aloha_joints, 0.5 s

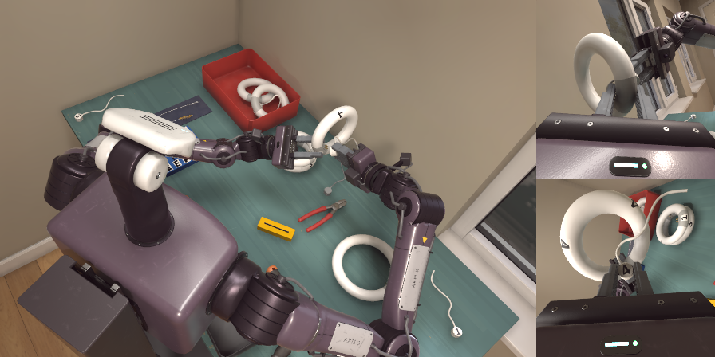R joints 34 52 -8 109 -68 12 -43, 546 -157 315, 42 83 -37, 8 -44 -90, 24. L joints 52 31 -79 89 22 32 -140, 548 -102 292, 22 -88 42, -82 -40 -41, 29. Torso joints 693. Base. Camera -163 -309 1134, 53 25 -81, 53 -84 8
[0.914, 0.541, -1.371, 1.561, 0.386, 0.567, -2.435, 0.27, 0.591, 0.911, -0.142, 1.895, -1.186, 0.218, -0.753, 0.21, 0.693, 0.000, 0.000, 0.000]

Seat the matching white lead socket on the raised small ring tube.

[0.915, 0.543, -1.371, 1.564, 0.386, 0.567, -2.436, 0.00, 0.634, 0.873, -0.193, 1.867, -1.174, 0.178, -0.743, 0.00, 0.693, 0.000, 0.000, 0.000]
